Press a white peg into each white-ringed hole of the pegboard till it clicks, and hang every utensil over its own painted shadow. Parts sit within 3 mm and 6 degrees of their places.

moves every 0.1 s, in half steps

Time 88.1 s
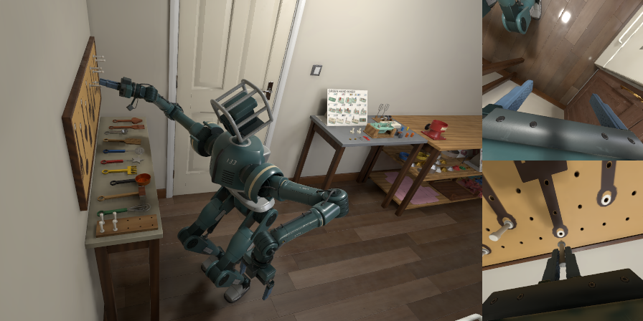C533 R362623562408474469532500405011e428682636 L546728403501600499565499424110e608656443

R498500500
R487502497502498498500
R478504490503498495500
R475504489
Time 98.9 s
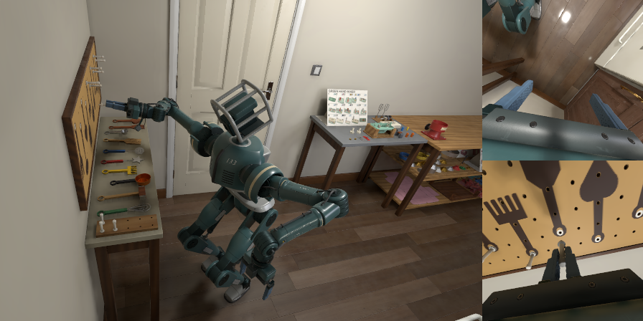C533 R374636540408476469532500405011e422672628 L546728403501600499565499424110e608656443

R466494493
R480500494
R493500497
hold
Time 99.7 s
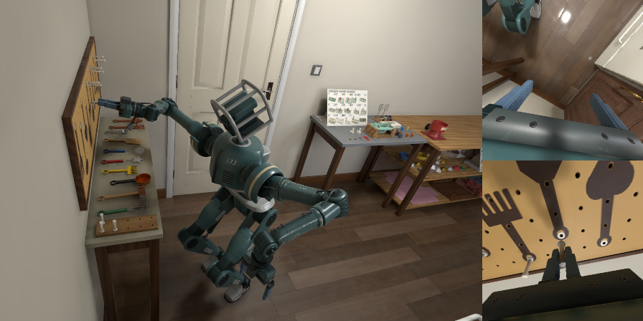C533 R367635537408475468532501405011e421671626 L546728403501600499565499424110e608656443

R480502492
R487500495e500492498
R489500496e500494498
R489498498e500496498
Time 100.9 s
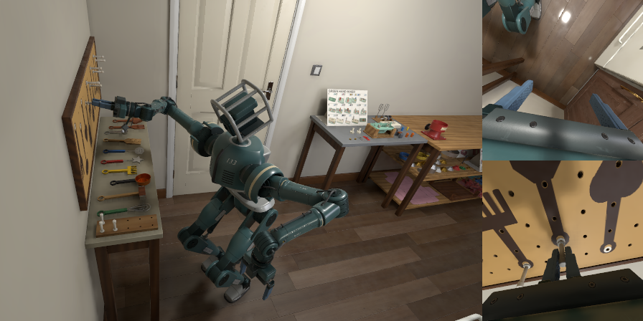C533 R363635535408476468533501405011e420669625 L546728403501600499565499424110e608656443

R472504492
R463506489
R461508488
R461508490
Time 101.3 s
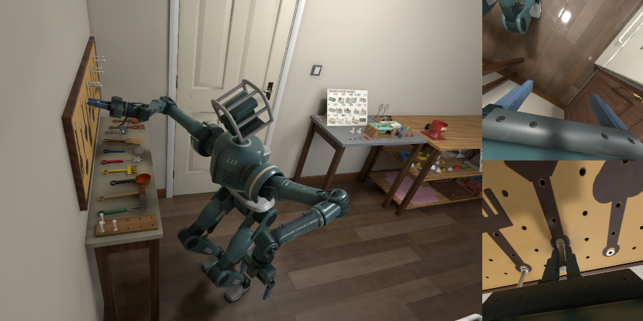C533 R359635534409475468533501405012e419669623 L546728404500600499565499424110e608656443

R468508492
R476506495
R489504498
R503502504
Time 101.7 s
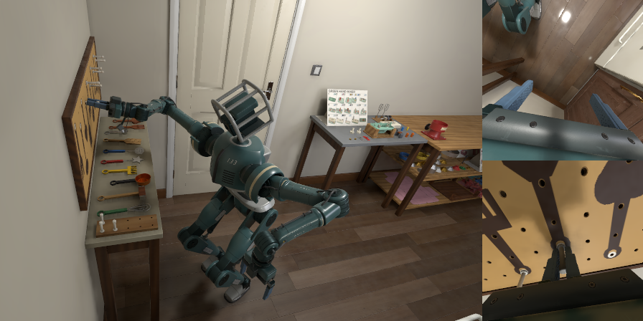C533 R359635534409475468533501405011e419669623 L546728404500600499565499424110e608656443

R505502503
hold
hold
R500500500500500500517
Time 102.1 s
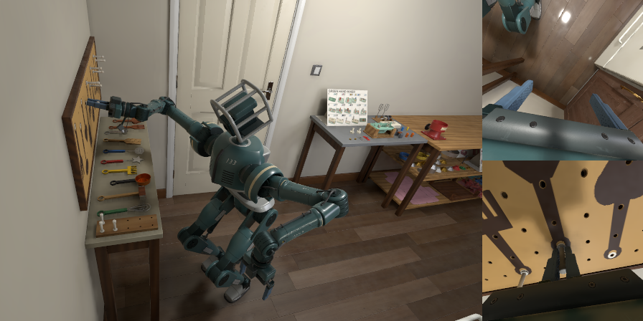C533 R359635534408476468532501405011e419669623 L546728403501600499565499424110e608656443

R498500500
hold
hold
hold
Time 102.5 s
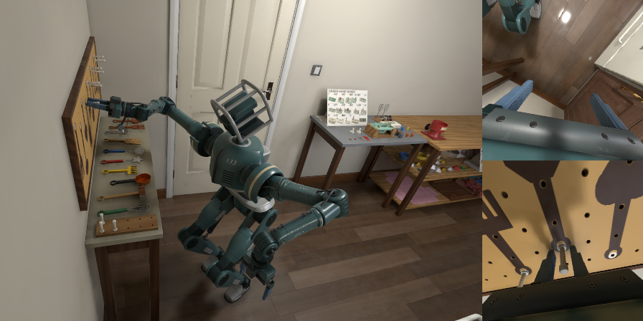C533 R358635534408476468532501405028e419669623 L546728403501600499565499424110e608656443

hold
hold
R511510504
R524522507
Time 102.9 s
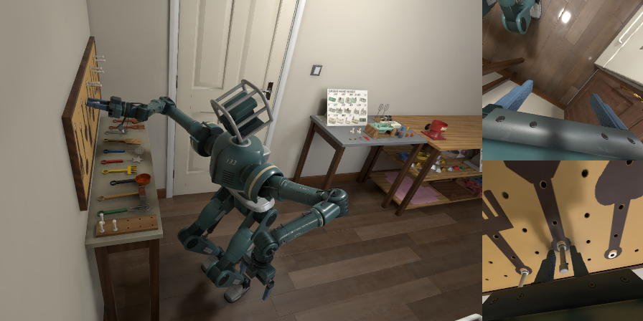C533 R359636534408476468532501405028e419669624 L546728403501600499565499424110e608656443

R537538513500500498500
R548550512501500496500
R548558496505502487500
R543562472508504478500e489474478
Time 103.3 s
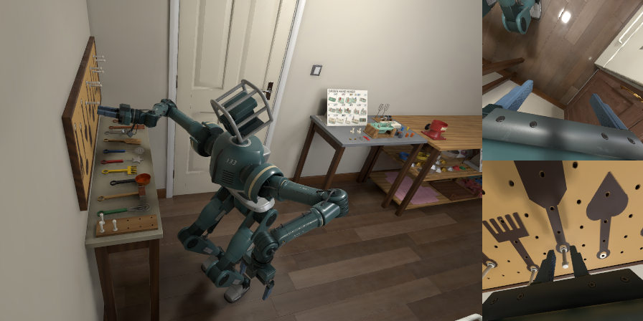C533 R368646536407480468532501405028e421673627 L546728404501600499565499424110e608656443

R536568437511504467500e475440440
R529574414514506458500e467422409
R526576400514506452500e467420384
R525576397514506452500e474432377
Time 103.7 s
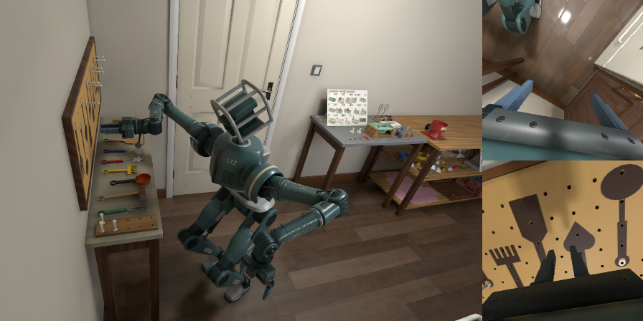C533 R375661520405509471529500404028e415659610 L546728403501600499565499424110e608656443

R529578396514504450500e482450375
R532580397514504450500e487468380
R539582402514502450500e493482387
R543584405514500450500e497496390
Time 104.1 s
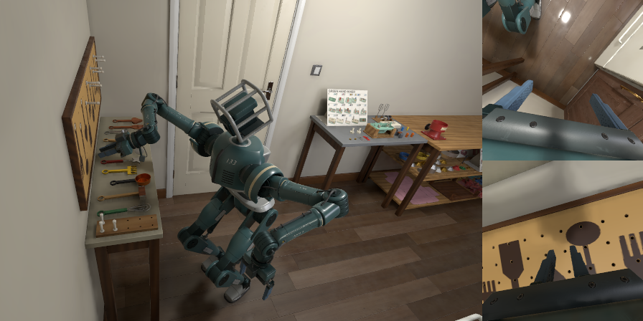C533 R381677498413544477526500403028e412651584 L546728403501600499565499424110e608656443

R547582404512498450500e501506396
R551580403512498450500e504516395
R555574403514496450500e511522396
R557572402514494450500e517530394
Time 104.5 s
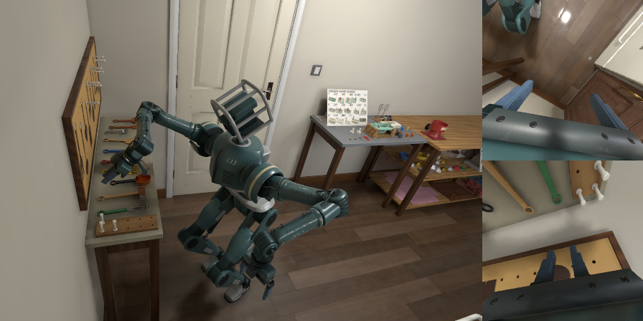C533 R392694478435574482527500404028e413654561 L546728403501600499565499424110e608656443

R557568402514494450500e523538395
R554570409514494452500e530546398
R546572427511494457500e529546412
R532570448509496465500
